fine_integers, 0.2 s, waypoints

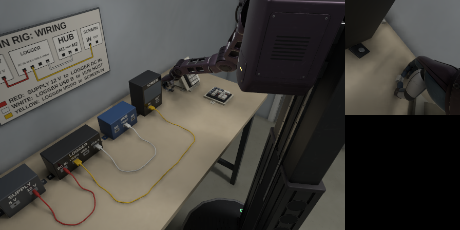R 388 -529 1, -7 -12 -99, 85 -52 0, 7, tips 14 23 90, 15 48 92, 5 37 62, -8 34 55, -18 33 50. Base. Camera 228 583 730, 9 -77 -63, -99 -12 0
38807,-52854,108,26785,14964,-1834,681,1449,2300,9008,1536,4814,9190,546,3668,6194,-845,3352,5520,-1818,3314,4958,0,0,0

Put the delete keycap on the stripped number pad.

38831,-52869,89,26784,14963,-1836,340,1420,2588,9050,1534,4699,9144,543,3666,6107,-845,3352,5367,-1718,3314,4859,-3,-6,-1
